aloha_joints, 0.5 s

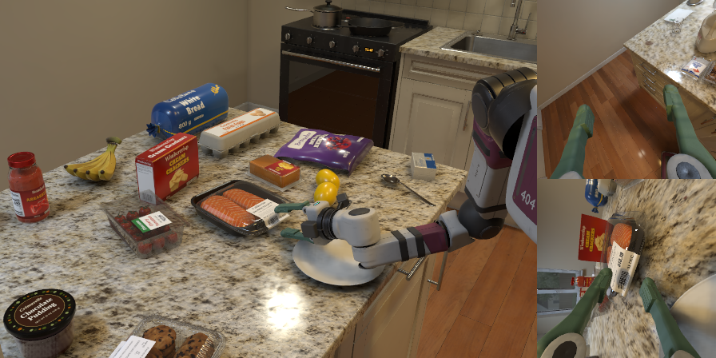R joints -17 16 94 -56 -47 -3, 361 -486 50, 57 -74 -35, -22 28 -94, 42. L joints 52 127 143 -80 80 75, 305 300 456, 77 29 -57, 32 -95 -5, 100. Torso joints 889. Camera 606 526 709, -17 -87 -47, -98 19 2
[0.911, 2.222, 2.504, -1.399, 1.394, 1.308, 1.00, -0.294, 0.281, 1.647, -0.982, -0.824, -0.050, 0.42, 0.889]

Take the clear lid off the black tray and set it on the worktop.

[0.912, 2.221, 2.504, -1.399, 1.396, 1.309, 1.00, -0.228, 0.355, 1.561, -0.914, -0.819, -0.031, 0.42, 0.889]
